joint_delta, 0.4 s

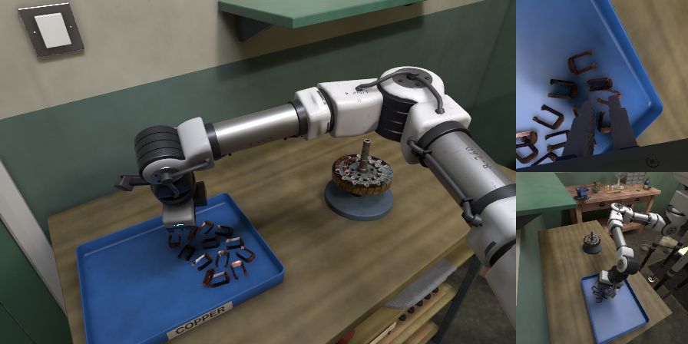R joints 12 101 -93 104 -104 89 11, 705 310 75, 40 -6 -91, 91 -12 40, 17. Torso joints 561. Base. Camera 202 284 522, 79 -18 -58, -26 -97 -5

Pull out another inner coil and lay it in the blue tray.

R669502554568576481366500
